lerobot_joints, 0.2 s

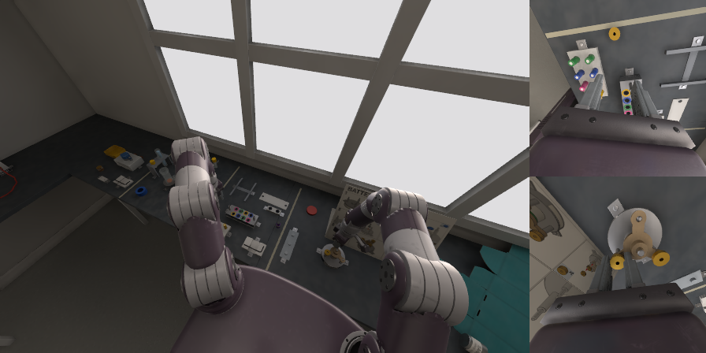R joints -8 52 31 79 0 18 -57, 460 -132 76, 0 0 -100, -91 42 0, 24. L joints 42 49 26 76 -1 29 -149, 390 483 129, -1 -1 -100, 95 -31 -1, 50. Torso joints 903. Base. Camera 15 36 916, 60 28 -75, 42 -91 0
{"right_j1.pos": -8.0, "right_j2.pos": 52.0, "right_j3.pos": 31.3, "right_j4.pos": 79.1, "right_j5.pos": -0.5, "right_j6.pos": 17.7, "right_j7.pos": -57.0, "right_grip.pos": 26, "left_j1.pos": 41.6, "left_j2.pos": 49.4, "left_j3.pos": 26.2, "left_j4.pos": 76.0, "left_j5.pos": -0.6, "left_j6.pos": 29.1, "left_j7.pos": -149.3, "left_grip.pos": 54, "t1.pos": 902.7, "forward.pos": 0.0, "left.pos": 0.0, "turn_left.pos": 0.0}

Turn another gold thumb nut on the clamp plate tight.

{"right_j1.pos": -8.0, "right_j2.pos": 51.9, "right_j3.pos": 31.5, "right_j4.pos": 78.9, "right_j5.pos": -0.3, "right_j6.pos": 18.0, "right_j7.pos": -30.1, "right_grip.pos": 15, "left_j1.pos": 41.6, "left_j2.pos": 49.3, "left_j3.pos": 26.2, "left_j4.pos": 76.1, "left_j5.pos": -0.6, "left_j6.pos": 29.0, "left_j7.pos": -149.3, "left_grip.pos": 54, "t1.pos": 902.8, "forward.pos": -0.1, "left.pos": 0.0, "turn_left.pos": 0.0}
